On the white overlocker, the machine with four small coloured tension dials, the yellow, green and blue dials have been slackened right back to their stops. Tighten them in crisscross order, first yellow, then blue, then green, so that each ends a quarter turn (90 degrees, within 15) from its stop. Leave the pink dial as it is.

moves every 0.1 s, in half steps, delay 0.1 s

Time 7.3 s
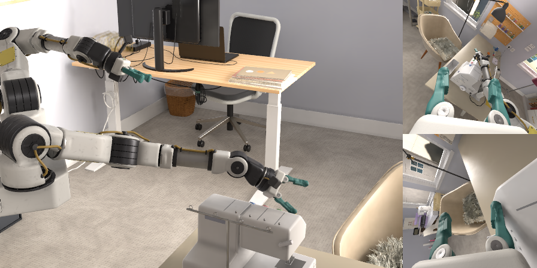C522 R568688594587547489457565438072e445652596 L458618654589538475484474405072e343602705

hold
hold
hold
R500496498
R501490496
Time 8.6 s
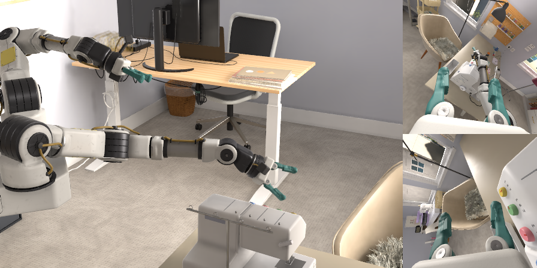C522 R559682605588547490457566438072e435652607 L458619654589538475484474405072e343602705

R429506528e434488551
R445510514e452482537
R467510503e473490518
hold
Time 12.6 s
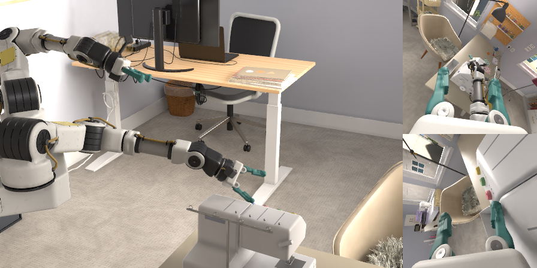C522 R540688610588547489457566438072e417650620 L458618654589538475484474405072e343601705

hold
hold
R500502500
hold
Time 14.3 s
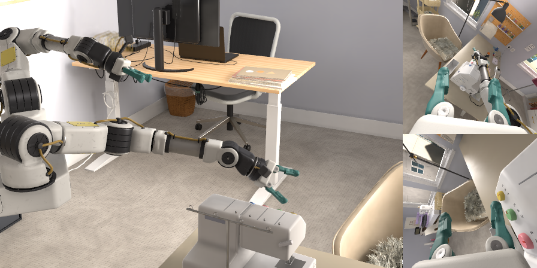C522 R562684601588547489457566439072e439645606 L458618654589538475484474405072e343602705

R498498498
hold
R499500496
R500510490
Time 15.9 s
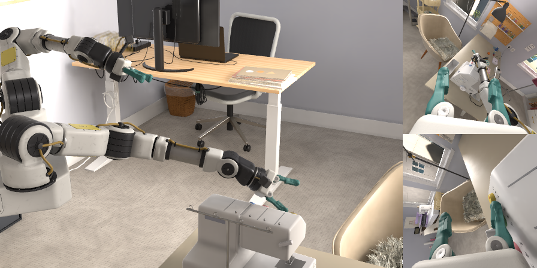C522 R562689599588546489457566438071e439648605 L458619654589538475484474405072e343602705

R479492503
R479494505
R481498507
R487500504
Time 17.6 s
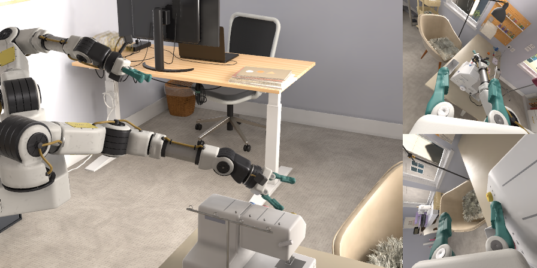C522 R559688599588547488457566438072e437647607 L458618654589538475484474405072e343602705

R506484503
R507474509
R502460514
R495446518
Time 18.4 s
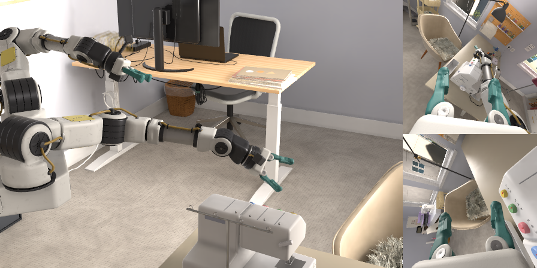C522 R557674603588547489457566439072e435641612 L458618654589538475484474405072e343602705

R482492487
hold
hold
hold
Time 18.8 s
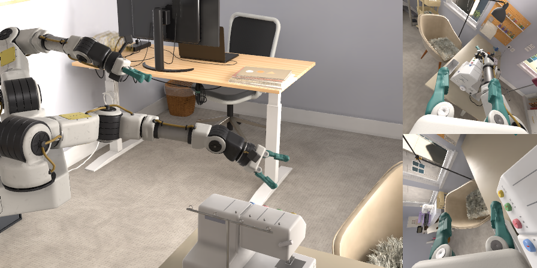C522 R554672602588547489457566439072e431639615 L458618654589538475484474405072e343602705

hold
hold
hold
hold
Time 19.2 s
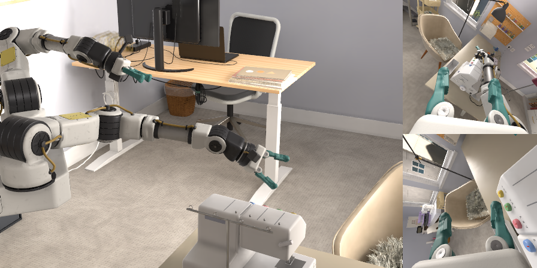C522 R554672602588547489457566439072e431639615 L458618654589538475484474405072e343602705

hold
hold
hold
hold
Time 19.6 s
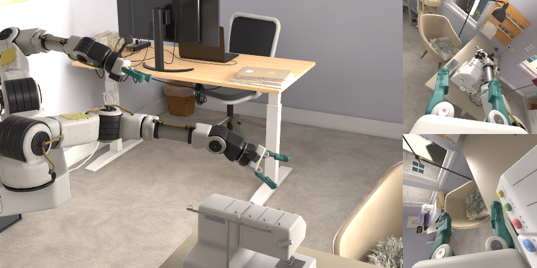C522 R554672602588547489457566439072e431639615 L458618654589538475484474405072e343602705

done
